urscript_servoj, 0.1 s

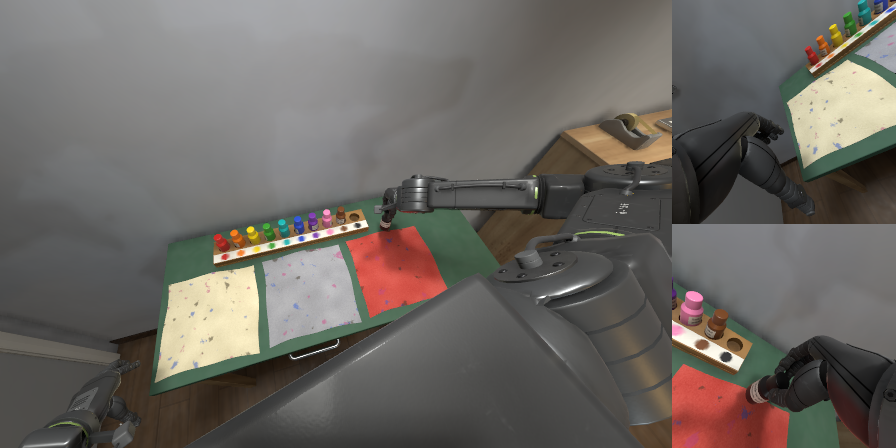R joints 27 79 -59 120 25 -59 84, 427 -375 937, -1 0 -100, 91 -41 -1, 16, tips 13 24 105, 19 54 105, 5 52 106, -9 36 47, -18 35 43. L joints -47 44 13 142 21 -58 31, 299 301 938, 0 0 -100, -100 0 0, 81, tips 13 10 103, 18 -89 104, 3 -90 105, -11 -90 102, -24 -88 86. Torso joints 841. Base. Head -28 55. Camera 115 -35 1500, 51 -27 -82, -47 -88 0
servoj([0.4725, 1.3797, -1.0346, 2.0894, 0.4325, -1.0364, 1.4739]) # right
rq_move(204) # right
set_thumb([0.013, 0.024, 0.105]) # right
set_index([0.019, 0.054, 0.105]) # right
set_middle([0.005, 0.052, 0.106]) # right
set_ring([-0.009, 0.036, 0.047]) # right
set_little([-0.018, 0.035, 0.043]) # right
servoj([-0.8129, 0.7667, 0.2295, 2.4765, 0.3630, -1.0196, 0.5489]) # left
rq_move(0) # left
set_thumb([0.013, 0.010, 0.103]) # left
set_index([0.018, -0.089, 0.104]) # left
set_middle([0.003, -0.090, 0.105]) # left
set_ring([-0.011, -0.090, 0.102]) # left
set_little([-0.024, -0.088, 0.086]) # left
set_torso([0.841])
set_base([0.000, 0.000, 0.0000])
set_head([-0.4896, 0.9584])

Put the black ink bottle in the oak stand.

servoj([0.5821, 1.1961, -1.0195, 1.9220, 0.5043, -1.0183, 1.2267]) # right
rq_move(250) # right
set_thumb([0.014, 0.036, 0.102]) # right
set_index([0.019, 0.048, 0.104]) # right
set_middle([0.005, 0.047, 0.103]) # right
set_ring([-0.009, 0.035, 0.047]) # right
servoj([-0.8130, 0.7665, 0.2291, 2.4753, 0.3633, -1.0183, 0.5485]) # left
set_base([0.000, 0.000, 0.0001])
set_head([-0.4911, 0.9581])
